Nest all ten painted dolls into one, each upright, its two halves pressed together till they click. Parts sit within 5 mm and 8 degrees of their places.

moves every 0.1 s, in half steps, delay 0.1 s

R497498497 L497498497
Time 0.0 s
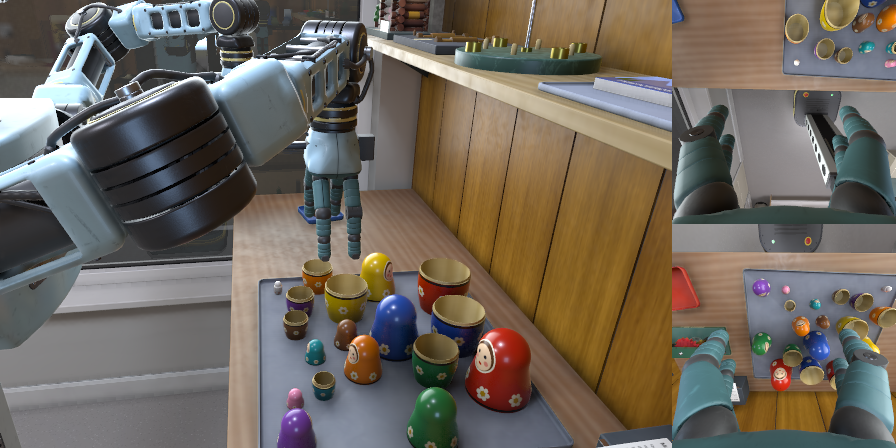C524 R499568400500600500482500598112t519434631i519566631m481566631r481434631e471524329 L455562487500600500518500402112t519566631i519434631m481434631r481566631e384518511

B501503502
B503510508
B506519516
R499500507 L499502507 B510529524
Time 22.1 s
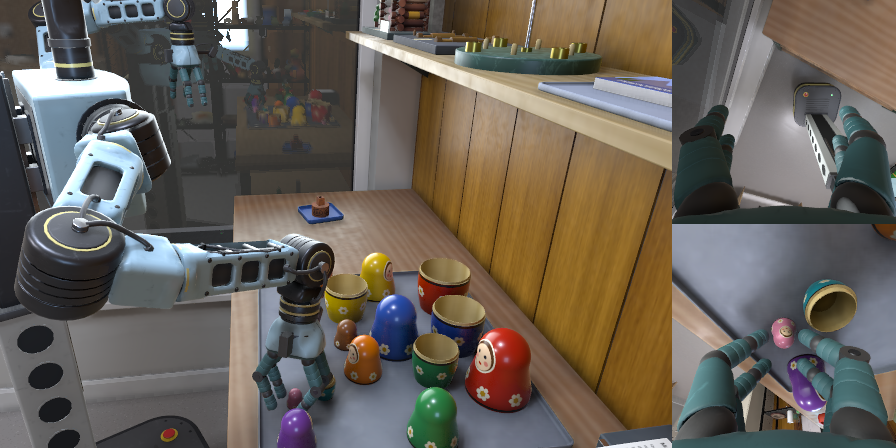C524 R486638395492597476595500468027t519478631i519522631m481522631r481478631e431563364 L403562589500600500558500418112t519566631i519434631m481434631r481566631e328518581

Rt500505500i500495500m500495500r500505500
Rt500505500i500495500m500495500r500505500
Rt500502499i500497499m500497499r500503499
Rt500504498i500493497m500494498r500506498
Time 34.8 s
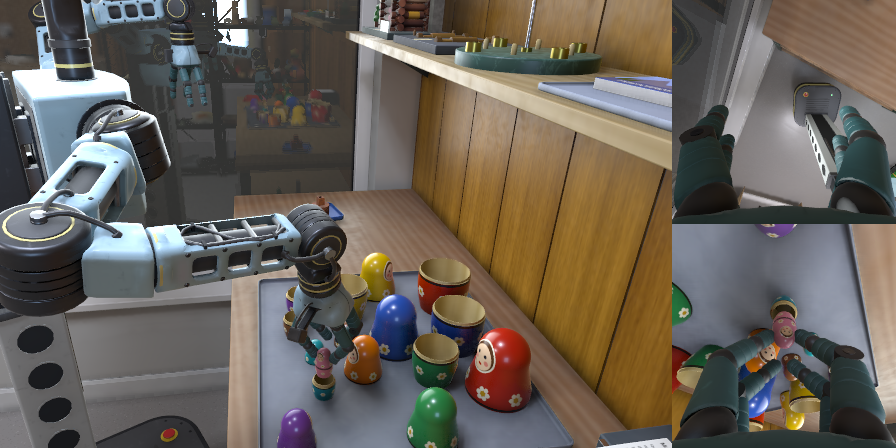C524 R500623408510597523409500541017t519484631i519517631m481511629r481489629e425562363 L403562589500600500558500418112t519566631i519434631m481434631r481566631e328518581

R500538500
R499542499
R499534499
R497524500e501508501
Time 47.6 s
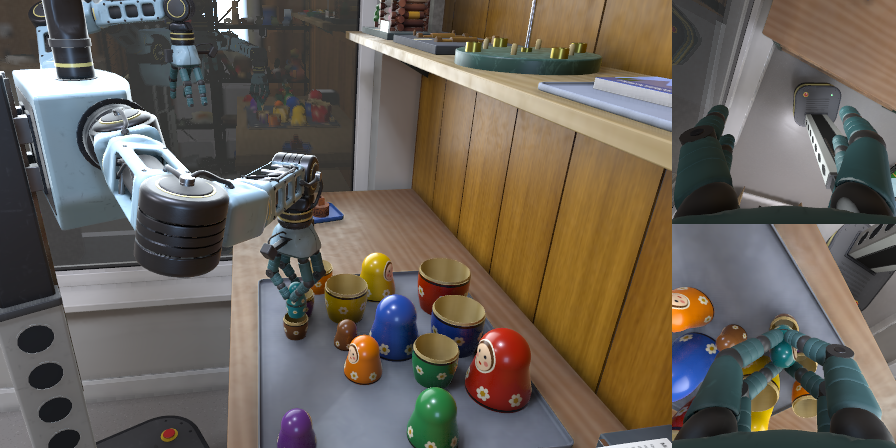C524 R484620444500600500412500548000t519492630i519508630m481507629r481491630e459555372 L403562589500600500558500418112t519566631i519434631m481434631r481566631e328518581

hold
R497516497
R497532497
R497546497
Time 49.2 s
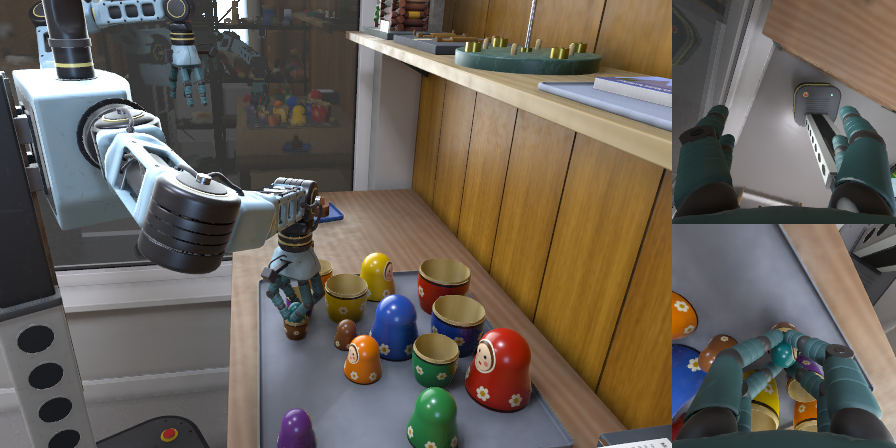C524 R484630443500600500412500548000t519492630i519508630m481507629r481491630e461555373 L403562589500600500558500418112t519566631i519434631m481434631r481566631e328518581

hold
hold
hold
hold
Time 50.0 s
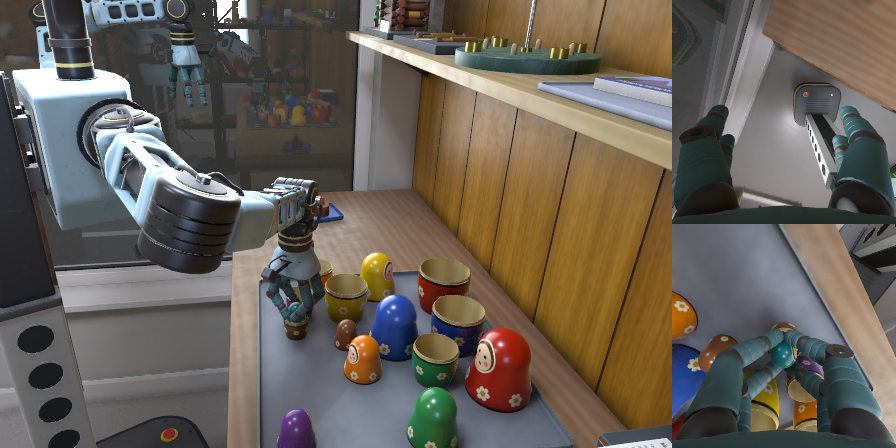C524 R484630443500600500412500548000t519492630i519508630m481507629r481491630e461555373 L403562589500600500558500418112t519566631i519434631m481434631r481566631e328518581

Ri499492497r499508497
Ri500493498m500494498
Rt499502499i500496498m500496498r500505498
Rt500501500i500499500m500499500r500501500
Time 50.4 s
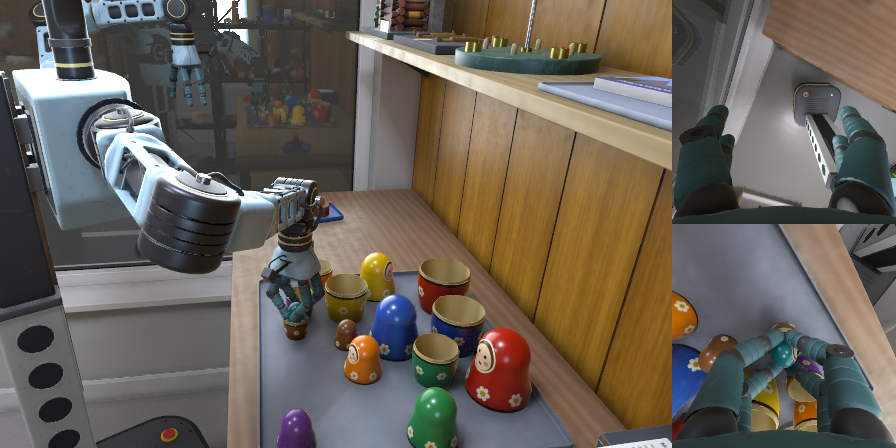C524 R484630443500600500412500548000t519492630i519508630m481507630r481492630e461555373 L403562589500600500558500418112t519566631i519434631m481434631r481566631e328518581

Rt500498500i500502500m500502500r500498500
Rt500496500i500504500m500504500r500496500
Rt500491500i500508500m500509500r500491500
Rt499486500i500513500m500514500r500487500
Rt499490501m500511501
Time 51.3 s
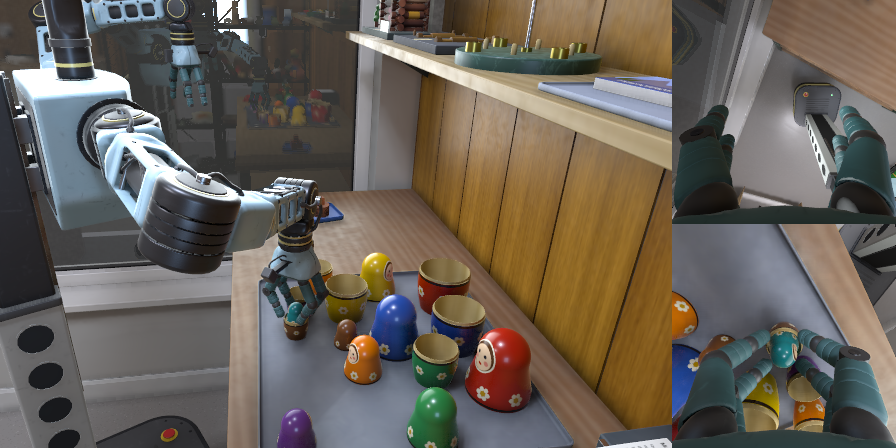C524 R484630443500600500412500548027t519478631i519522631m481521631r481478631e460555373 L403562589500600500558500418112t519566631i519434631m481434631r481566631e328518581

R518446495503508497500
R535442489506514497500
R553456484506522497500
R566476482507528496500
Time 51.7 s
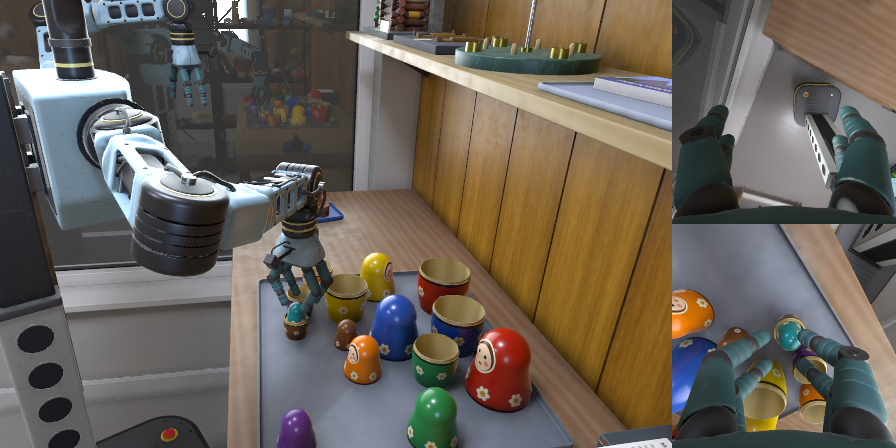C524 R489621442501600502415500553027t518478631i519522631m481521631r481478631e457555372 L403562589500600500558500418112t519566631i519434631m481434631r481566631e328518581

R573498481508530494500e499510501
R570514481507530493500e503510503
R563526479507528493500e504502501
R550532484505522494500e509498505
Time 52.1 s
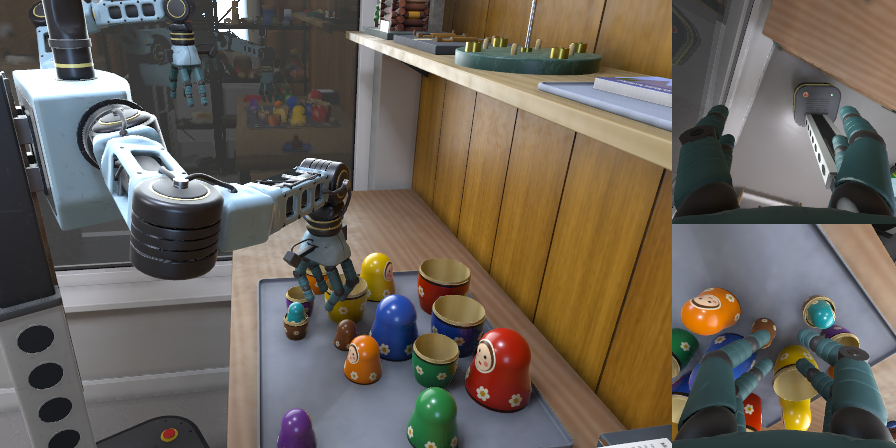C524 R501621439505600506426499567027t518478631i519522631m481521631r481478631e458556372 L403562589500600500558500418112t519566631i519434631m481434631r481566631e328518581

R535534489503516494500
R520530494501508496500
R508518497
R503508497501502499500
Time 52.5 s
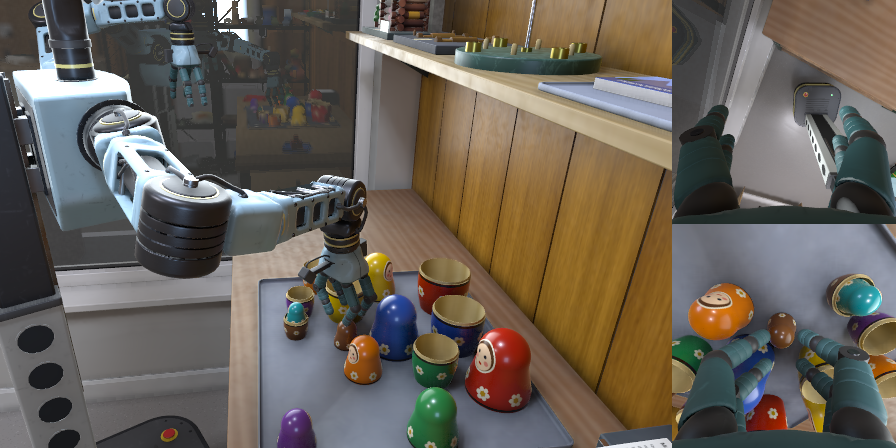C524 R507627437508599507432500574027t518478631i519522631m481521631r481478631e459556373 L403562589500600500558500418112t519566631i519434631m481434631r481566631e328518581

R499500499
hold
hold
hold
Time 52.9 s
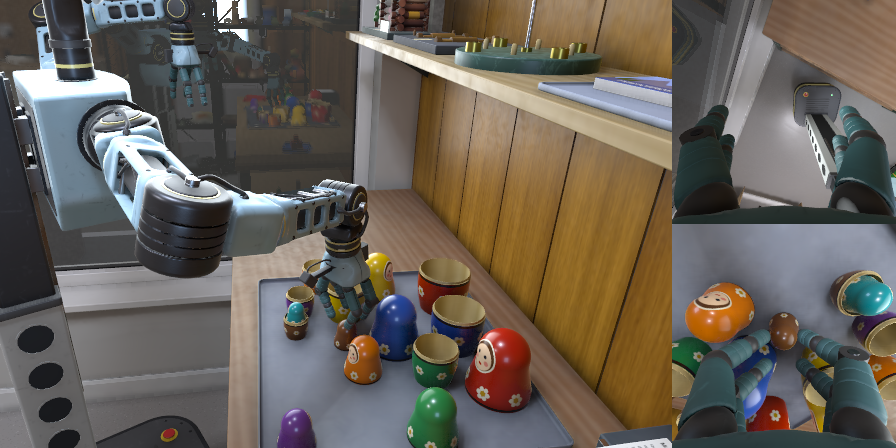C524 R508627437508599508433500574027t518478631i519522631m481521631r481478631e459556372 L403562589500600500558500418112t519566631i519434631m481434631r481566631e328518581

hold
R500512500
R500524500
R500536500
R499540501
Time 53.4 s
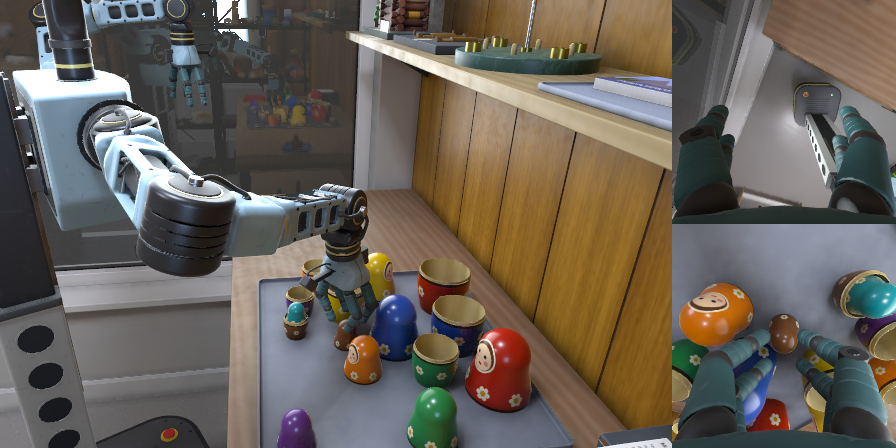C524 R508630437508599508433500574027t518478631i519522631m481521631r481478631e460556373 L403562589500600500558500418112t519566631i519434631m481434631r481566631e328518581

R497534500
R499522499
R499510499
hold
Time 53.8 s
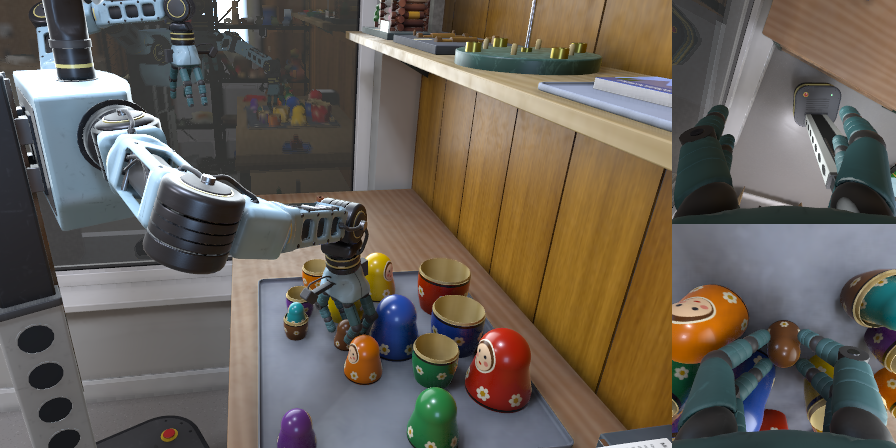C524 R508636437508599508433500574027t518478631i519522631m481521631r481478631e462556374 L403562589500600500558500418112t519566631i519434631m481434631r481566631e328518581

R497500500
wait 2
Rt500510500i500490500m500490500r500506500
hold
Rt500506500i500494500m500495500r500506500
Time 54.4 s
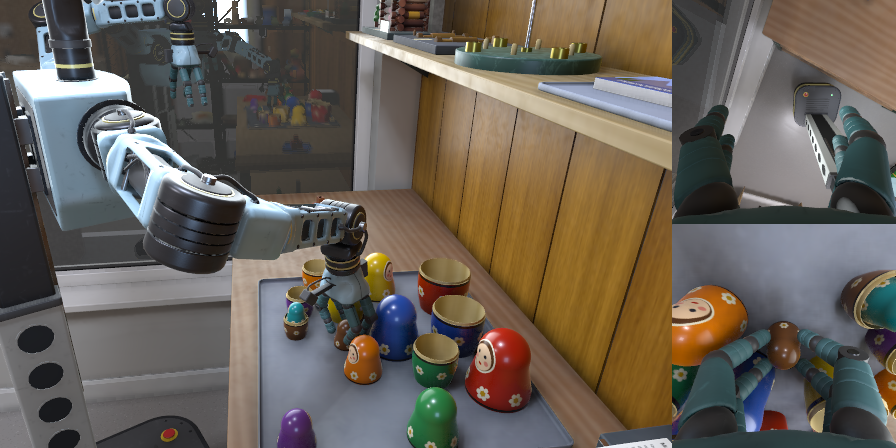C524 R508636437508599508433500574023t518480631i519520631m481520631r481479631e462556374 L403562589500600500558500418112t519566631i519434631m481434631r481566631e328518581

Rt500502499i500498499r500502499
Rt500506497i500491496m500491496r500509496
R499500499t500511495i500484493m500483493r500516493
Rt500513494i500480491m500479490r500520491
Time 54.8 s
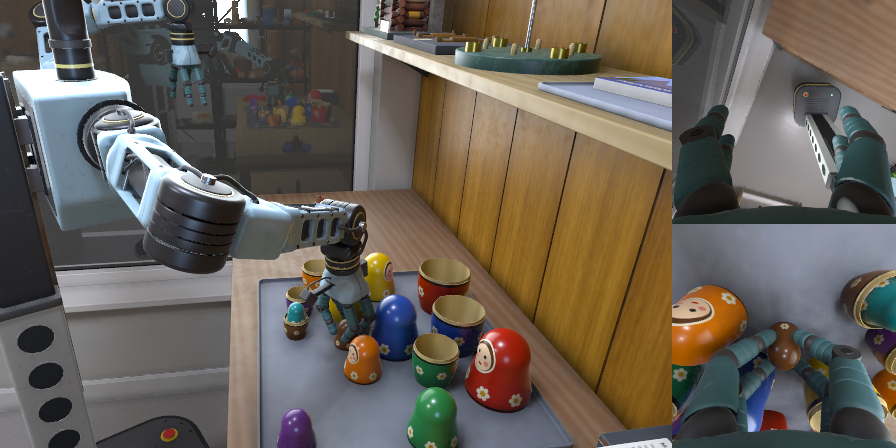C524 R508636437508599508433500574013t519486631i519515631m481516631r481484631e462556374 L403562589500600500558500418112t519566631i519434631m481434631r481566631e328518581

Rm500480491r500519492
R497490500500498500500t499511496m500482492
R494476500500496500500
R487460502500488500500
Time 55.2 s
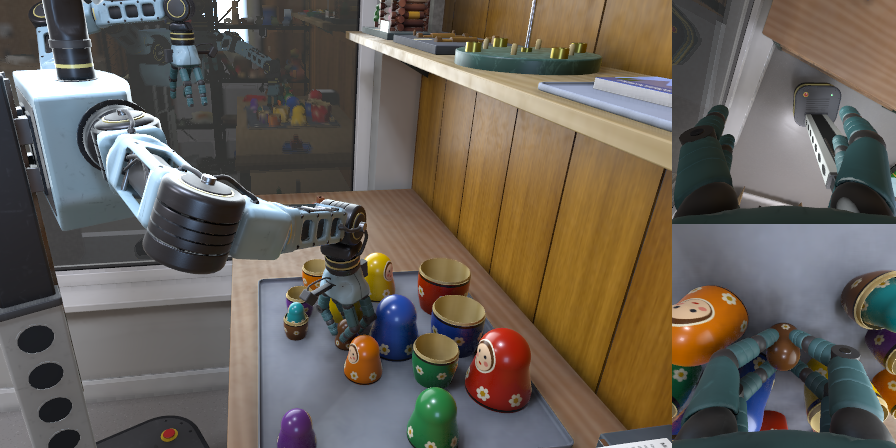C524 R508635437508599508433500574009t520487630i519513630m481513630r481485630e461556374 L403562589500600500558500418112t519566631i519434631m481434631r481566631e328518581

R480448504500478500500
R470442505500470500500
R465442508500462500500
R462448508500458500500
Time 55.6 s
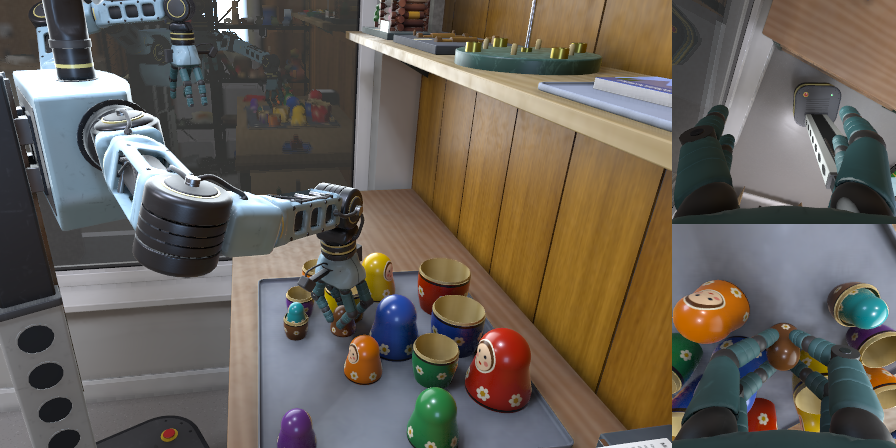C524 R504626438507599509423500564009t520487630i519513630m481513630r481485630e457556371 L403562589500600500558500418112t519566631i519434631m481434631r481566631e328518581

R459454508500456500500e478506488
R459460508500454500500e481508491
R459464508500454500500e484510493
R461468510500454500500
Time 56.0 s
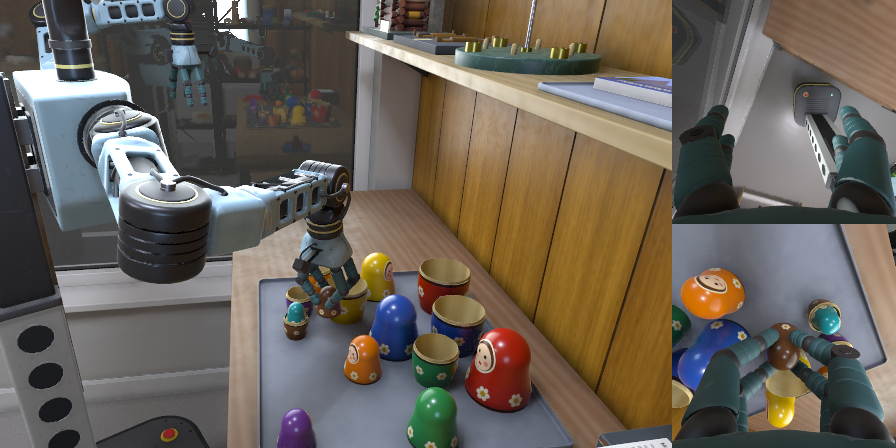C524 R498619440505599510410500544009t520487630i519513630m481513630r481485630e454556370 L403562589500600500558500418112t519566631i519434631m481434631r481566631e328518580

R461472510500456500500
R461476510499456501500
R459482508499456501500
R461492507500458500500
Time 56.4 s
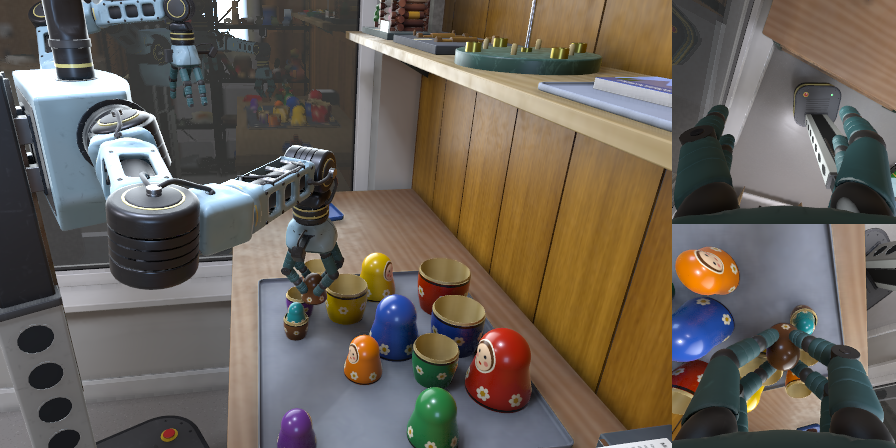C524 R491613442502599511401501515009t520487630i519513630m481513630r481485630e452557369 L403562589500600500558500418112t519566631i519434631m481434631r481566631e328518581

R466502507501462501500
R473512505501470501500
R480520504501480501500i501483493m501483493r501517493
R487522502500488500500i501483493m501483493r501517493
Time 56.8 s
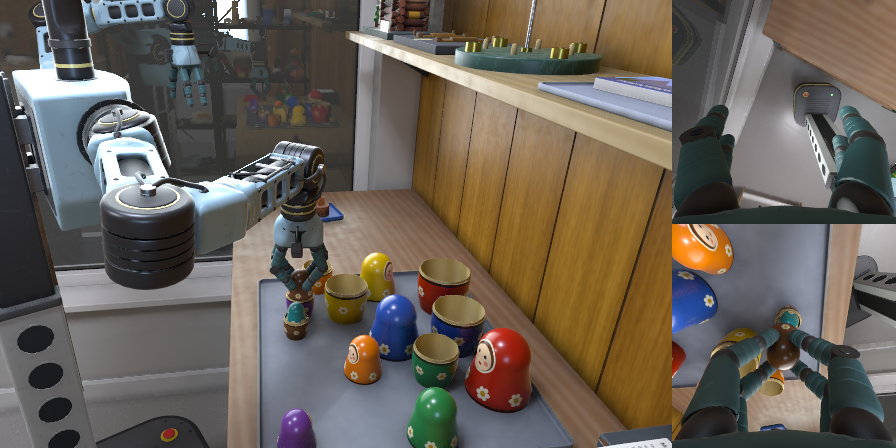C524 R485614443499599512400500493009t520487630i519513630m481513630r481485630e451557369 L403562589500600500558500418112t519566631i519434631m481434631r481566631e328518581

Ri501483493m501483493r501517493
Ri501483492m501483492r501517493
Ri501483492m501483492r501517493
Ri502483492m502483492r502517493
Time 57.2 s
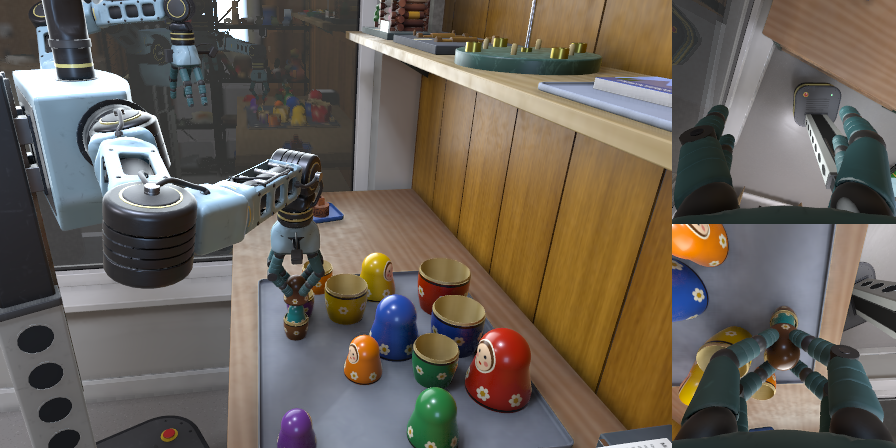C524 R484617443499599511401500489009t520487630i519513630m481513630r481485630e451556369 L403562589500600500558500418112t519566631i519434631m481434631r481566631e328518581

Ri502483492m502483493r502517493
Rt498511496i502483492m502483493r502517493
Ri502483492m502483493r502517493
Ri502483492m502483492r502517493
Ri502483492m502483492r502517493
Rt498511495i502483492m502483492r502517493
Ri502483492m502483492r502517493
Ri502483492m502483492r502517493
Ri502483492m502483492r502517493
R499506499i502483492m502483492r502517493
R498514496i502483492m502483492r502517493
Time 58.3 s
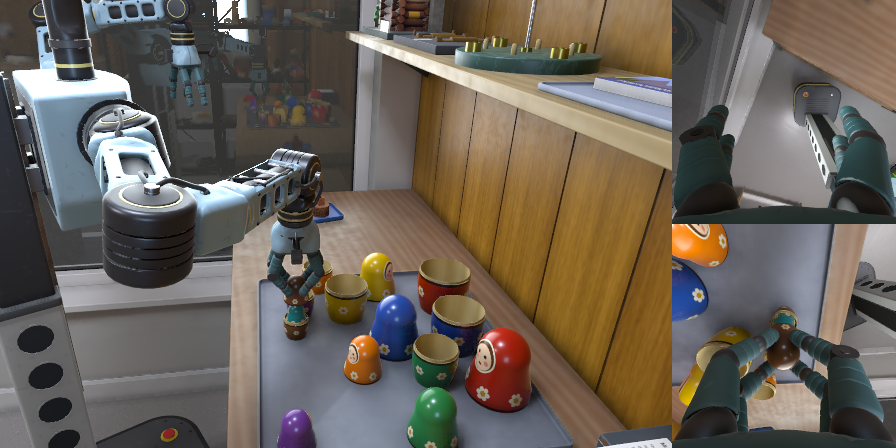C524 R484617443499599511401500490009t520487630i519513630m481513630r481485630e451556369 L403562589500600500558500418112t519566631i519434631m481434631r481566631e328518581

R497526494i502483492m502483492r502517493
R498536496i502483492m502483492r502517493
R499538499i502483492m502483492r502517493
R499534499i503483492m502483492r503517493
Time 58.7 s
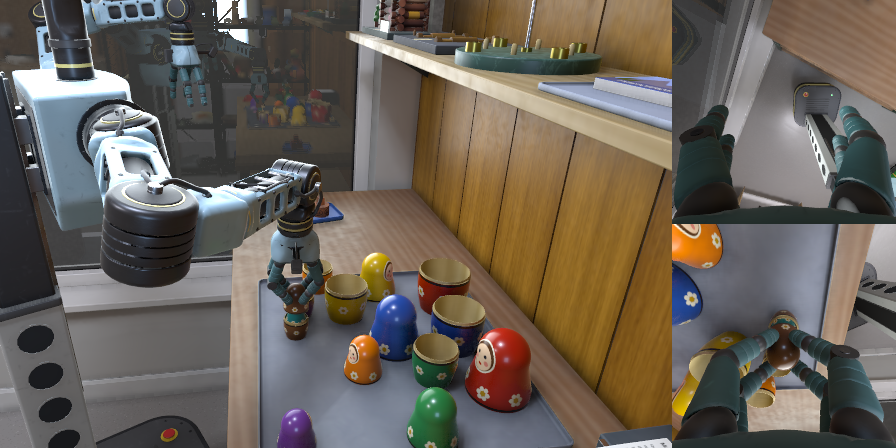C524 R484622443499599511401500489009t520487630i519513630m481513630r481485630e451556369 L403562589500600500558500418112t519566631i519434631m481434631r481566631e328518581

R499526499i503483492m503483492r503517493
R499518499i503483492m503483492r503517493
R496516499i503483492m503483492r503517493e501504501
R497514500i503483492m503483492r503517493e501508501
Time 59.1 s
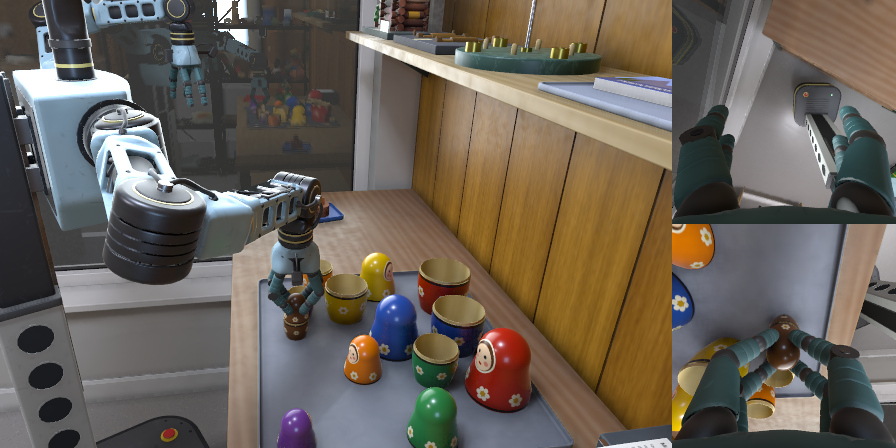C524 R484627443499599511401500490009t520487630i519513630m481513630r481485630e453556369 L403562589500600500558500418112t519566631i519434631m481434631r481566631e328518581

R499514499i503483492m503483492r503517493
R499518499i503483492m503483492r503517493
R499520499i503483492m503483492r503517493
Rt499511495r500518492
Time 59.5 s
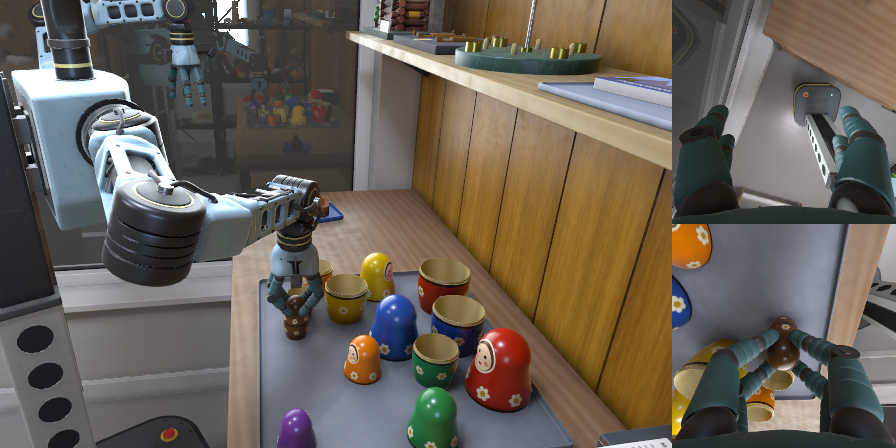C524 R484627443500599511401501490009t520487630i519513630m481513630r481485631e453557369 L402562589500600500558500418112t519566631i519434631m481434631r481566631e328518581

hold
hold
R500508497
R500502497
hold
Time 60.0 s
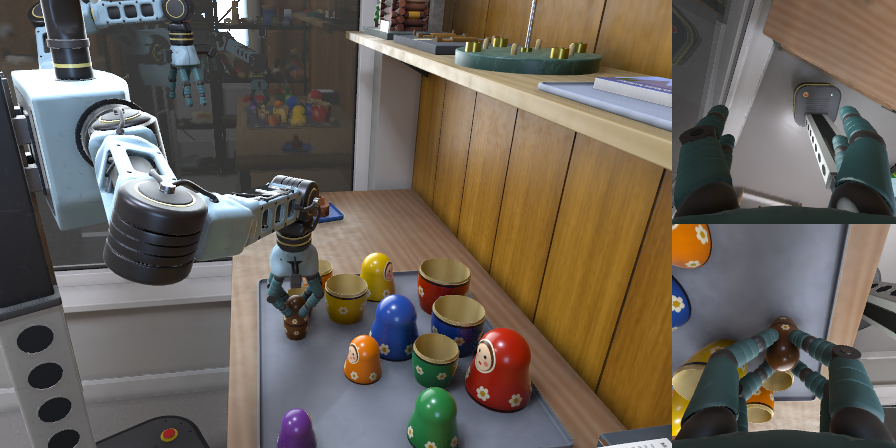C524 R484628443499599510401501489009t520487629i519513630m481512630r481485630e453557369 L402562589500600500558500418112t519566631i519434631m481434631r481566631e328518581

R500500497
hold
R499498499
R499488499
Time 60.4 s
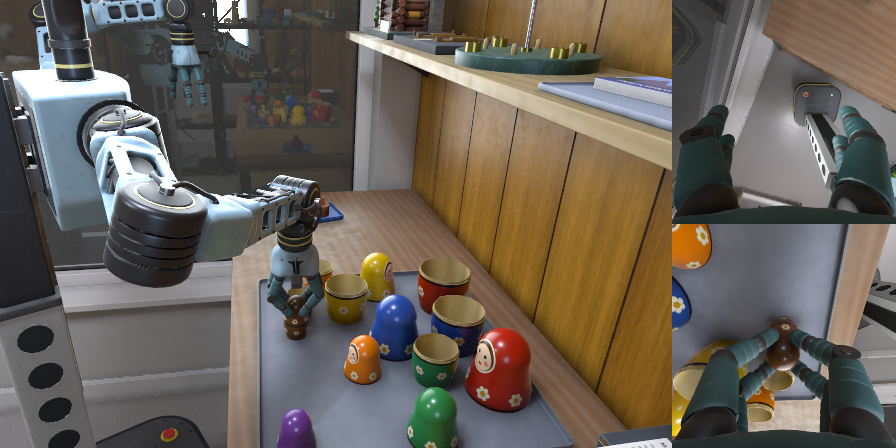C524 R484627443499599511401500490009t520487629i519513630m481512630r481485630e453557369 L403562589500600500558500418112t519566631i519434631m481434631r481566631e328518580

R499472501
R499448504500502500500t498509497i500486494m500487494r500515494
R499432510500506500500
R500422527500516500500t498510497i500485494m500486494r500516494
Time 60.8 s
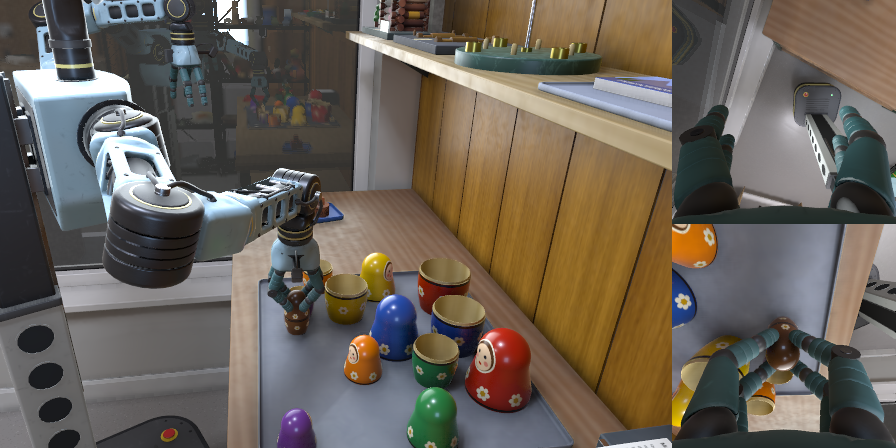C524 R484623443499599511401500490009t520487630i519513630m481512630r481485630e452557369 L403562589500600500558500418112t519566631i519434631m481434631r481566631e328518580

R500424544500524500500t498511496i500483493m500484493r500518493
R499442557500532500500r500518492
R499466562500536500500i500483492
R499492559500534500500
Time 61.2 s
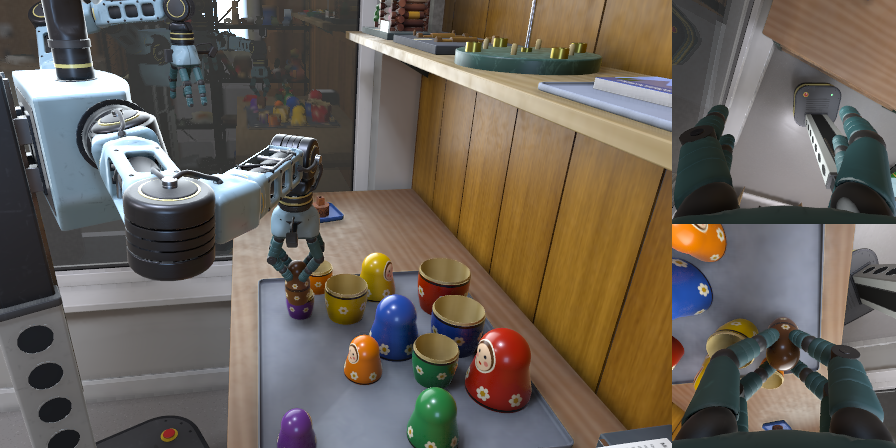C524 R485611449501599511400500503009t520488630i519513630m481513630r481486630e458555372 L403562589500600500558500418112t519566631i519434631m481434631r481566631e328518580

R500508552501530501500
R500518535501522501500
R499522521501514499500
R497518509
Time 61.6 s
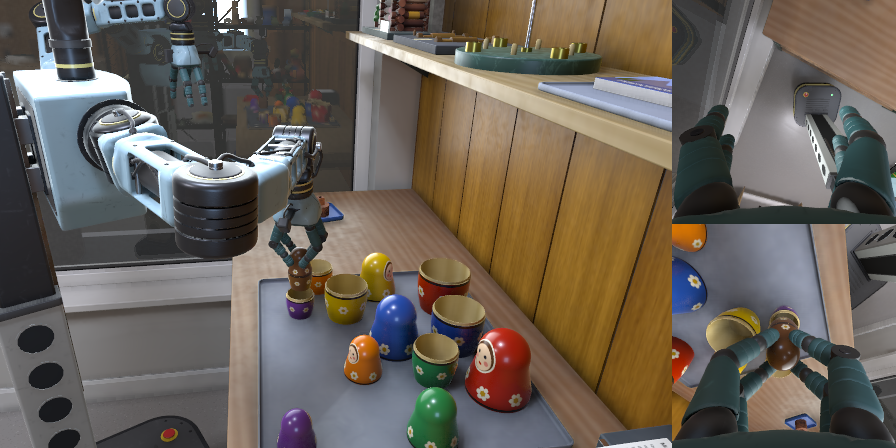C524 R485611459502599511403500522009t520488630i519513630m481513630r481486630e468553379 L403562589500600500558500418112t519566631i519434631m481434631r481566631e328518581

hold
hold
hold
hold
